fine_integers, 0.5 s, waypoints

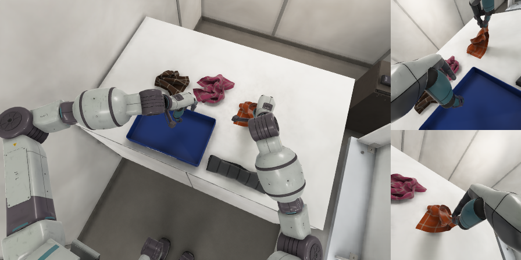R 879 -116 965, 15 1 -99, 99 1 15, 0, tips 19 49 152, 26 62 154, 9 56 79. L 747 176 954, -1 -3 -100, -95 32 0, 37, tips 22 -18 153, 22 -96 154, 9 -54 92. Base. Camera 404 -83 1847, 30 20 -93, 45 -89 -4
87915,-11592,96538,21376,21519,1725,0,1925,4895,15226,2577,6237,15410,912,5565,7865,74673,17599,95406,18127,-25290,261,3683,2182,-1800,15328,2222,-9610,15443,886,-5438,9181,0,0,0

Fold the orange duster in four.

87041,-13925,103572,20836,21006,2749,0,2657,8437,13541,3226,2841,13510,910,5566,7856,74990,16373,95669,18376,-24279,1038,3842,2162,-1797,15348,2180,-9849,15469,786,-5431,9326,-10,-21,0
